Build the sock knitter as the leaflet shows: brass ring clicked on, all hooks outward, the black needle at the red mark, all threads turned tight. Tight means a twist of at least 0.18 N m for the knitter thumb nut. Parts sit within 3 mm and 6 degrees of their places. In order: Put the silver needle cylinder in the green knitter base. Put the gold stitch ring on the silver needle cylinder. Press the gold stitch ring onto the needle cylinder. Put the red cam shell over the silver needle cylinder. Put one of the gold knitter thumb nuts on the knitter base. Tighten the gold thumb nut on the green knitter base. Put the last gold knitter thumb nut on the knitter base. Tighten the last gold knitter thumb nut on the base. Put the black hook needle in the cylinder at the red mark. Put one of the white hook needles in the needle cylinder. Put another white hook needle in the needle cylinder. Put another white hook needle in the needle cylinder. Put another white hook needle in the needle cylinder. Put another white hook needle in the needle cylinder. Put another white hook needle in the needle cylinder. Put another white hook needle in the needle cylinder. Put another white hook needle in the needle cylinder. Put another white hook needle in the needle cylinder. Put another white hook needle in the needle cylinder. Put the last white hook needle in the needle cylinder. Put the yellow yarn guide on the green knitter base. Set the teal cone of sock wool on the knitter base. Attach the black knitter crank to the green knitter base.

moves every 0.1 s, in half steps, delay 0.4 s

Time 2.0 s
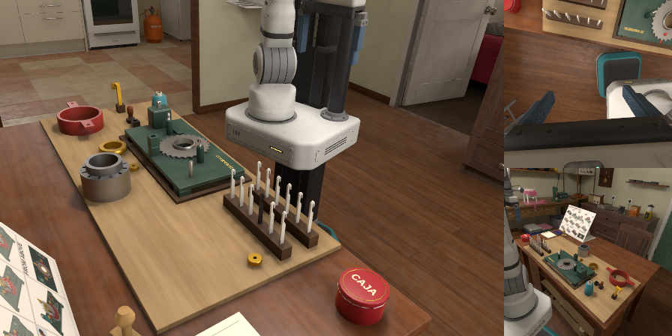C530 R540558459500600501424499565110e523487549

hold
R493504500
R480508498
R455518494500498500500
R428530492500496500500
R404544489500494500500
R386550487500492500500
R376554486499492502500
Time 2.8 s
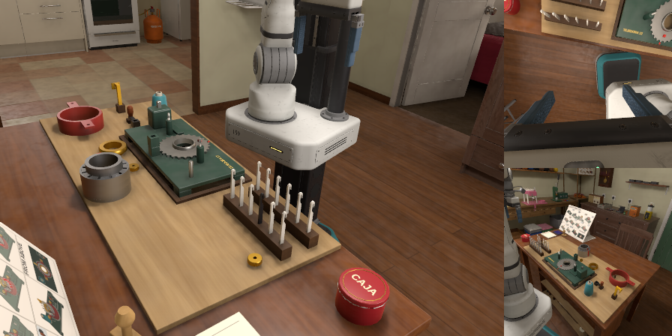C530 R536560458500600501424499565110e522487549

R374554484499492502495
R374556484499494502500
R374556484499494502497
R371556485499492502500
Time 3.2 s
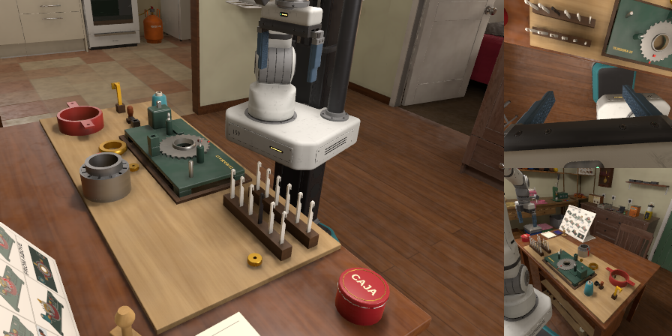C530 R518568456500600501421500561110e521487546

R373554486499492502497
R374554484501492503500
R374554484501492503500
R374556484499492502500
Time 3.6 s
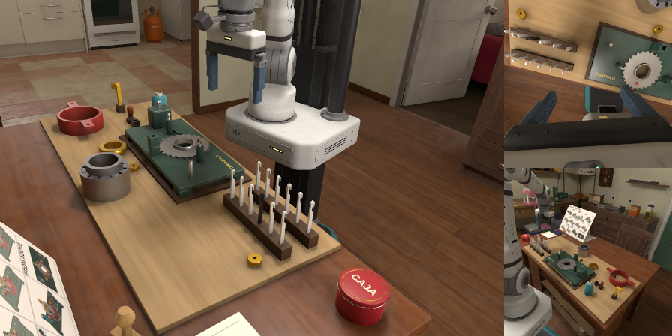C530 R489581452501600500418500557103e515489535

R373556486499494502496
R374556484499494502500
R374556484499492502500
R381552484499492502500
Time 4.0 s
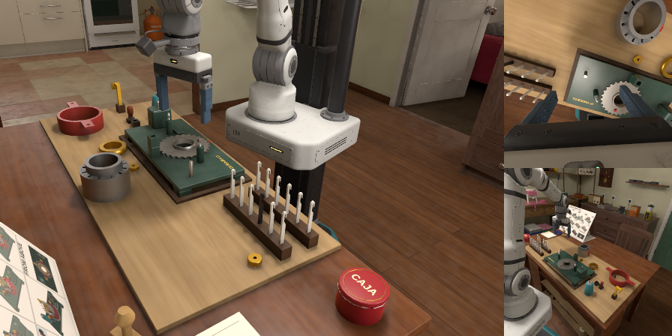C530 R467590450501600501415500552100e507492525

R393546487499494502500
R418534488501496503500
R446524493501498503497
R473512495499498502500
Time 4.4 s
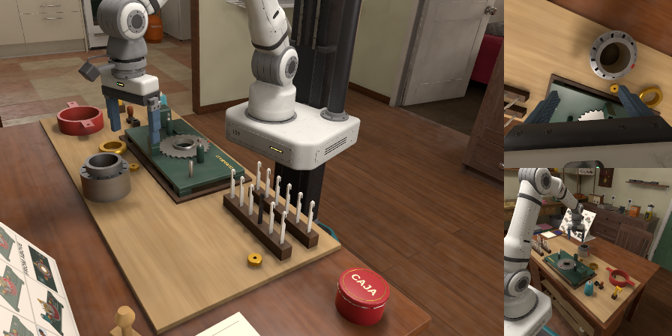C530 R442602446501600500412501548096e493500514

R489504498
hold
hold
hold
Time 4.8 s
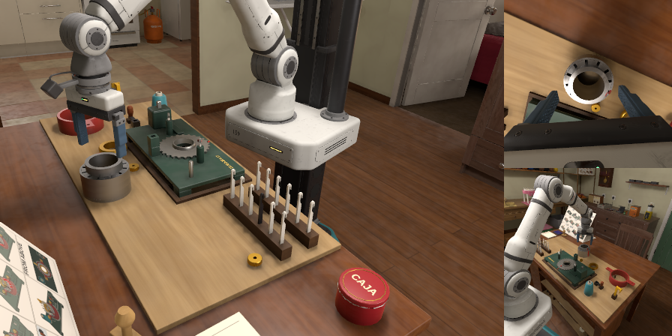C530 R427608444500600500411500546096e482508507

hold
R503508502
R508520502
R508534502
R503542502
R501540503
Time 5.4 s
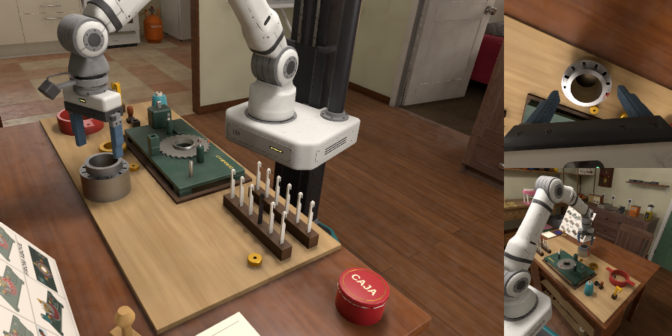C530 R426608444500600500411500546093e481509507

R500530500500500500460
R502514501500500500460
R500506500500500500460
R500500500500500500460
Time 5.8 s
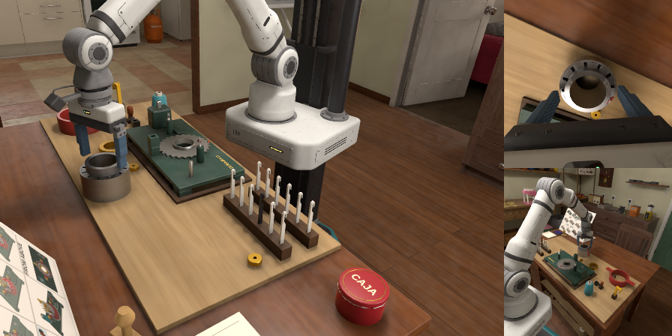C530 R427617445500600500411500546093e479510505

R500500500500500500460
R500500500500500500490
R500498500500500500490
R500488500500500500490
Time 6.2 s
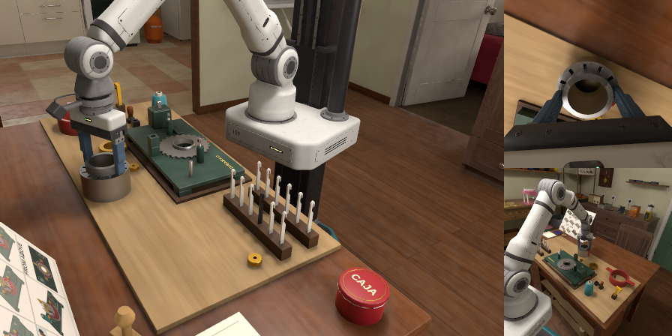C530 R427619445500600500411500546076e479511504

R502472501
R504440505500506500500
R511414513499514502500
R526394530499532502500
R544394550500552500500
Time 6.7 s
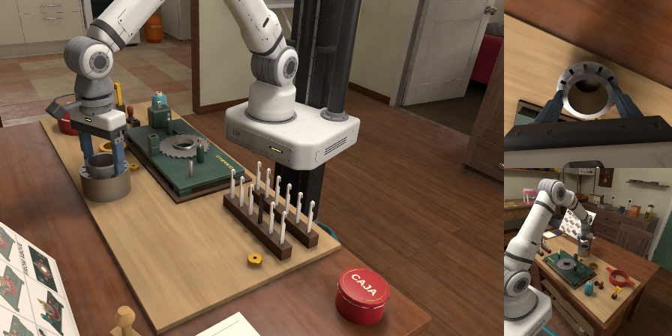C530 R427617445501600500411500546076e479511505

R563414571500574500500
R573442584500590500500
R581468591498598499500
R582482592499600497500
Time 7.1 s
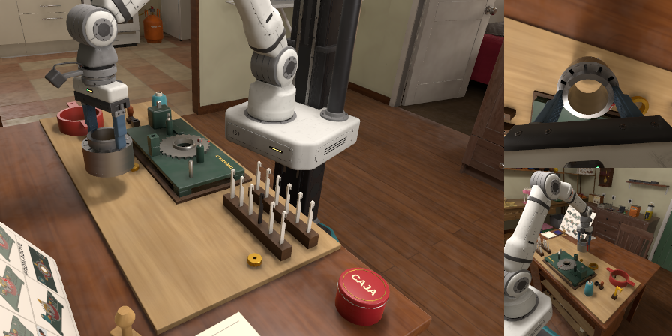C530 R432599450500600500423500564076e487502514

R581494594501600498500
R577498589501596498500
R567508575500582500500
R553520560500564500500
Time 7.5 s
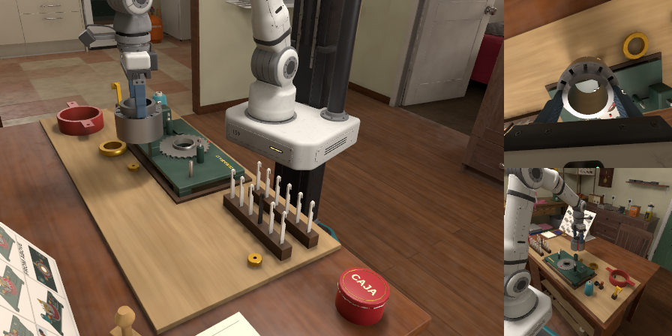C530 R445592466500600499470500595076e498493527

R531538533500538500500
R513548513501516498500
R501544503
R499532502
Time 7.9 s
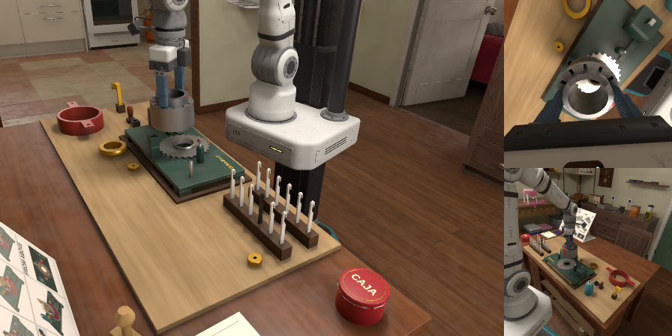C530 R461595484499600500536500593076e513488544

R502512501
R502500501
hold
hold
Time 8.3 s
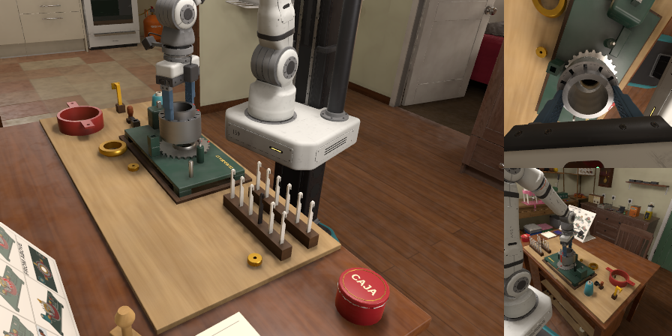C530 R462604486500600500543500590076e510488541

R507496500499500502500
R513498501
R511502502
R503506502
R500508500
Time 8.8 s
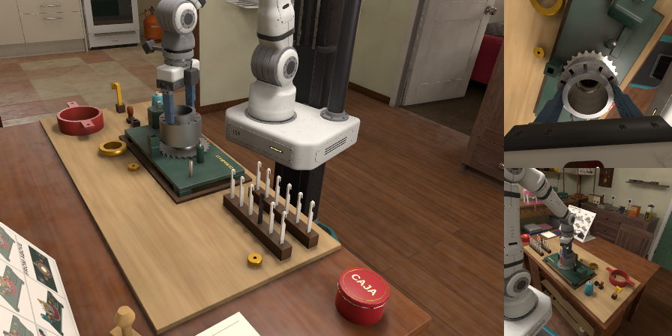C530 R462605486500600500543500590076e510488541

R502508501
R500506500
R499504502
R499502502
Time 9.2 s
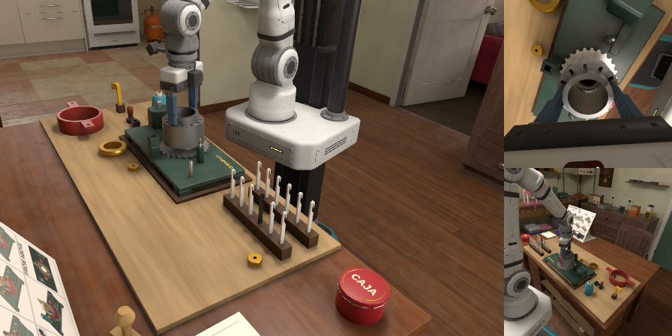C530 R464607486500600500543500590076e510489540

R502502501
hold
R500498500
hold
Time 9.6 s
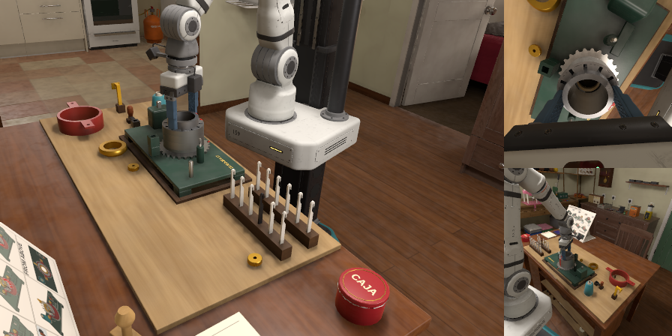C530 R464609486500600500543500590076e509489539

hold
R500502500500500500516
hold
hold
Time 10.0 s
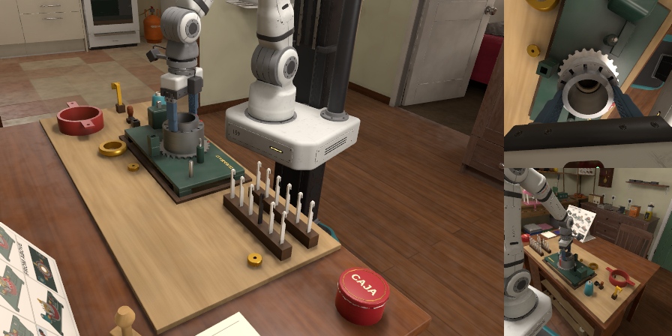C530 R464610486500600500543500590076e509489539

hold
hold
hold
R502492501
R502480501
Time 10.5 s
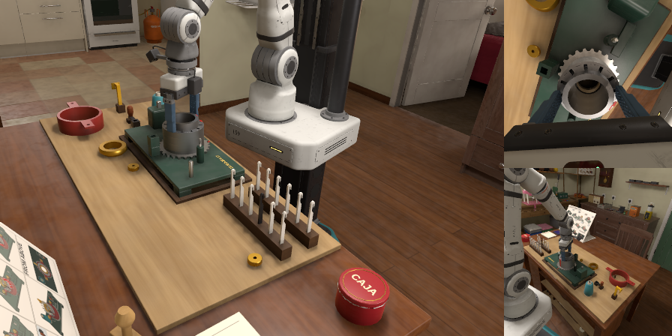C530 R464610486499600500543500590092e509489538

R495466501499498502500
R487460502500494500500
R466470503500484500500
R437494504500472500500
R409520508500460500500
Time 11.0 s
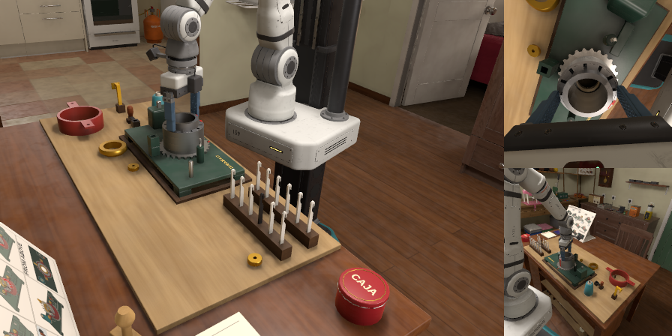C530 R464607486500600500543500590092e510488540

R389540510500450500500
R382552510500446500497
R377556510502444501500
R384556510502448501495
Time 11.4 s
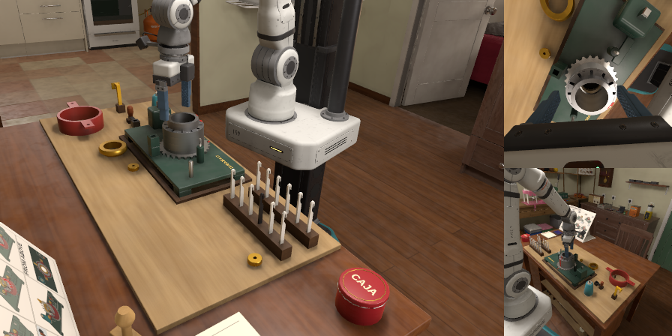C530 R455603487500600500529500596092e505489538

R400552510501454503500
R426546507499466502500
R456536504499478502500
R478522501
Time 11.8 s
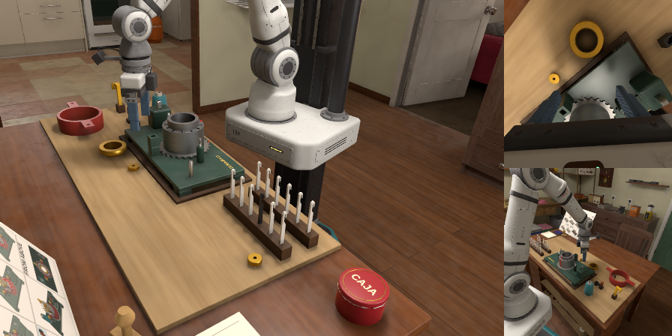C530 R434612488501600500497500600089e491494531

R493508500501496503500
hold
hold
hold
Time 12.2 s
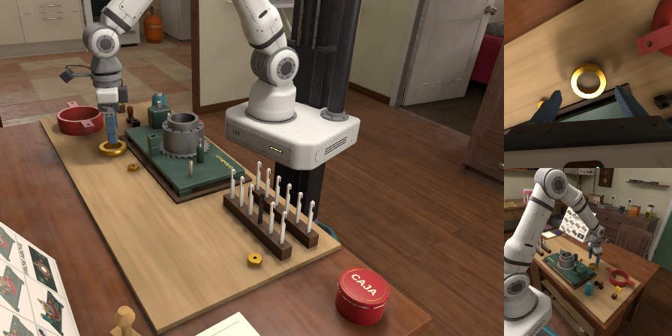C530 R418622489501600500472501596086e477502526

R503516499
R503532499
R503542499
R500538500501500498460
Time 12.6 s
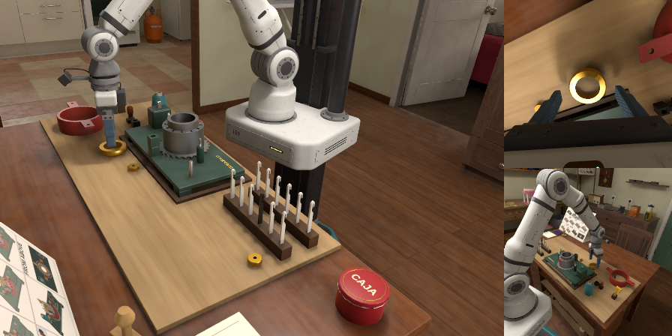C530 R417623489500600500470500595086e476502526

R502524501500500500460
R500508500500500500460
R500498500500500500460
R500498500500500500490
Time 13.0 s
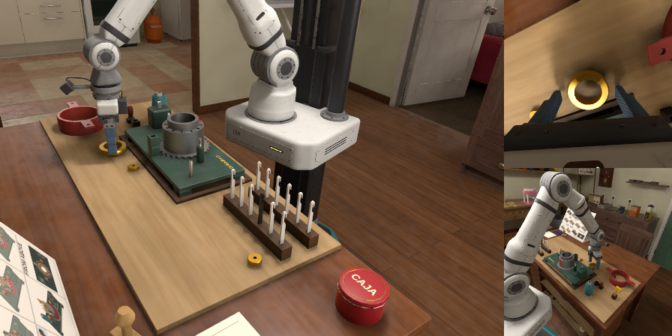C530 R418630489500600500470500595082e473505523

R500498500500500500490
R500496500500500500490
R500486500
R502470501
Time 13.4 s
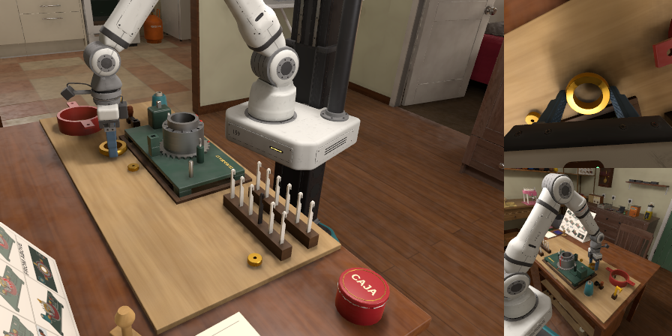C530 R418631489500600500470500595068e472506523

R507442500
R514416499
R535398496
R559394496
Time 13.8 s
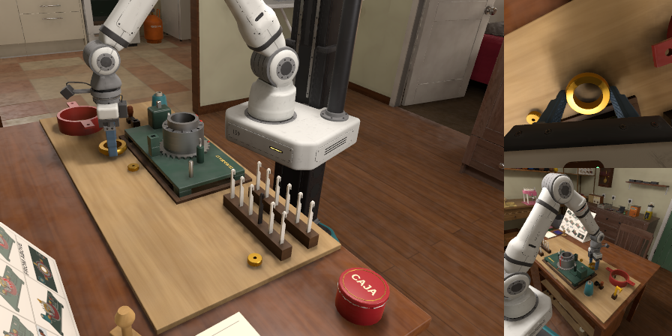C530 R418630489500600500470500595068e473505523

R586410493
R606432491
R621454489
R626468489
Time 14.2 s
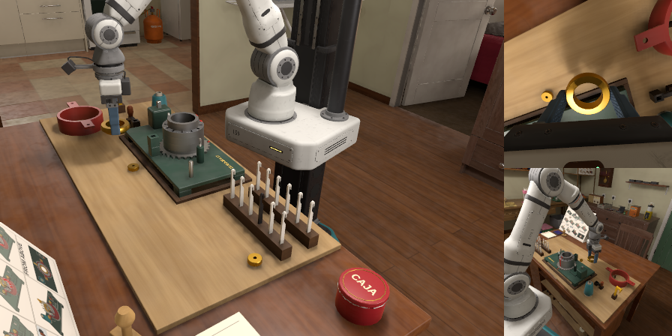C530 R425610488500600500470500595068e486496530

R617480491
R600488493
R571496494
R546502497
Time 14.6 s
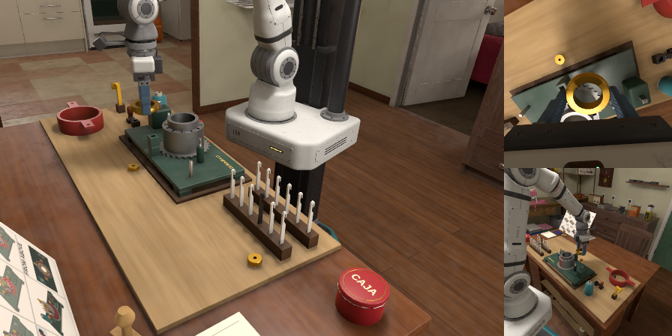C530 R444600487499600500470499595068e501491536

R522514499
R507518500
R500514500
hold
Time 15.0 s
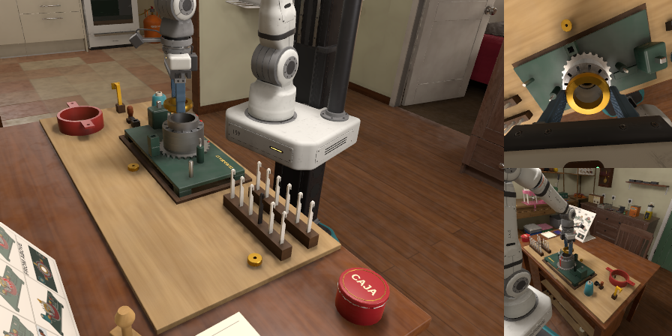C530 R463598486500600501470499595068e513488544

hold
hold
R500506500
R500512500
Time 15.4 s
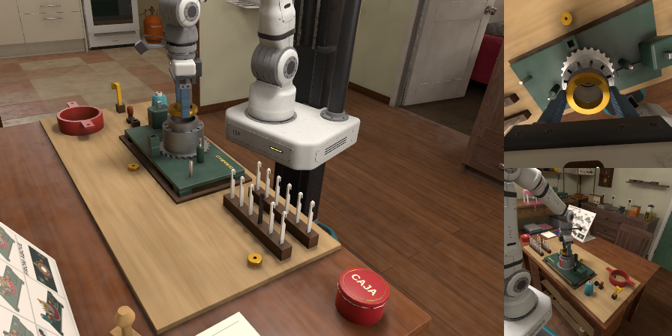C530 R464601486500600500470500595068e512488543

R500514500
R500512500
R500510500
R500508500
hold
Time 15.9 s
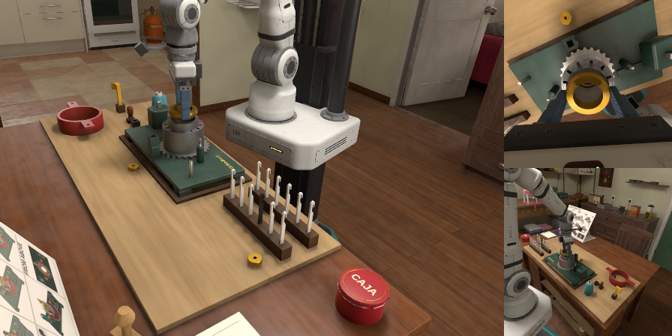C530 R464603486500600501470499595068e512488542

hold
hold
R500500500500500500512
hold
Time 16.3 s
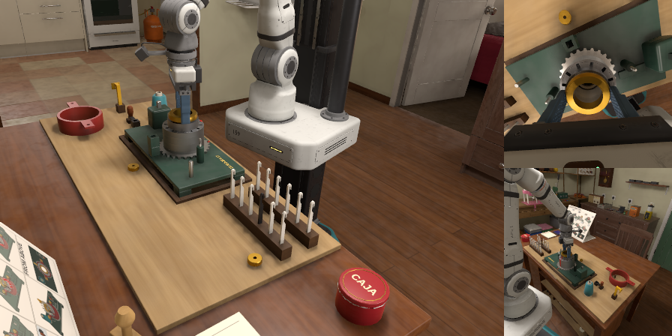C530 R464605486500600501470500595068e511488541

hold
hold
hold
R500492500
